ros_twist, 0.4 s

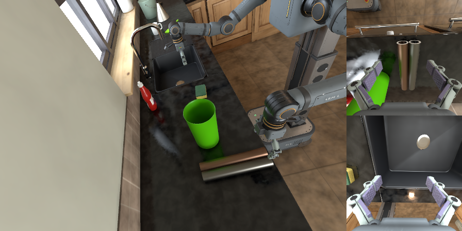R 642 -216 106, 0 0 -100, 0 -100 0, 106. L 450 543 123, 10 -2 -99, 2 100 -2, 106. Camera 653 847 783, 15 -65 -74, -94 13 -30

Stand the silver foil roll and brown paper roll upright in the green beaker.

right_twist: {linear: {x: 0.000, y: 0.000, z: 0.000}, angular: {x: 0.00, y: 0.00, z: 0.00}}
right_gripper: {position: 0.106}
left_twist: {linear: {x: 0.006, y: 0.021, z: -0.099}, angular: {x: 0.01, y: -0.05, z: 0.02}}
left_gripper: {position: 0.106}
